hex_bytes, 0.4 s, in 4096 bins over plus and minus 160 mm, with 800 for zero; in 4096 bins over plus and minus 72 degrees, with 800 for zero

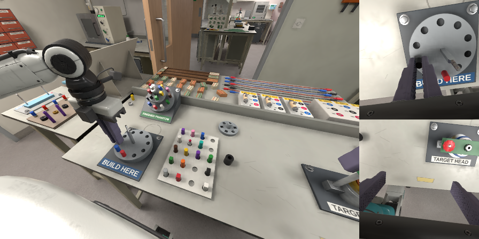R 340 180 68, 0 100 0, 93 0 -36, 128. L -217 333 256, 0 100 0, 95 0 -32, 11. Base. Head 21 43. Camera 383, 0 68 73, 100 0 0

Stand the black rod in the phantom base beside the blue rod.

8008008008008008000007FE800823800800800CB1800800800800800
